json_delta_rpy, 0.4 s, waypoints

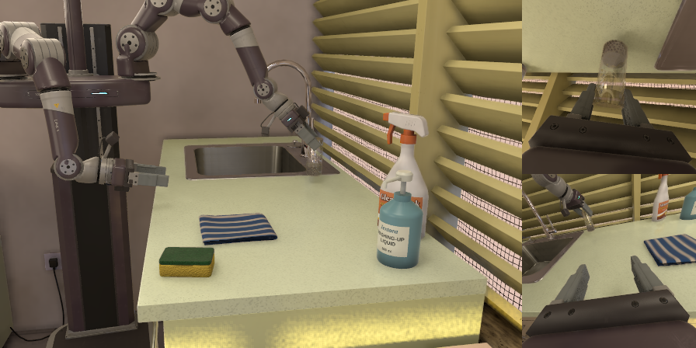R 428 222 993, 0 98 -17, 100 0 -1, 76. L 318 689 1035, 32 62 -71, -89 45 -1, 48. Camera 1645 145 1315, -93 26 -26, 27 96 0

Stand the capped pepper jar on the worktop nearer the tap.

{"right": {"position": {"x": -0.4, "y": 0.1, "z": -0.1}, "rotation": {"roll": 0.1, "pitch": 0.0, "yaw": 0.0}}, "left": {"position": {"x": -15.7, "y": 49.7, "z": -23.2}, "rotation": {"roll": 0.3, "pitch": 0.2, "yaw": 3.3}, "grip": 0.43}}
